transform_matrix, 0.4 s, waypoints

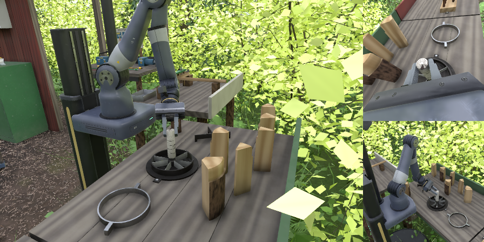R 387 -94 135, 39 -72 -57, -88 -48 0, 29. Base. Camera 808 -783 497, -44 82 -37, 89 46 -4
matrix: 0.276 -0.878 0.390 0.387 -0.503 -0.478 -0.720 -0.094 0.819 0.003 -0.574 0.135; gripper: 0.029
base: 0.000 0.000 0.000

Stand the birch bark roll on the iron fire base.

matrix: 0.274 -0.878 0.392 0.386 -0.498 -0.478 -0.723 -0.094 0.823 0.003 -0.568 0.126; gripper: 0.025
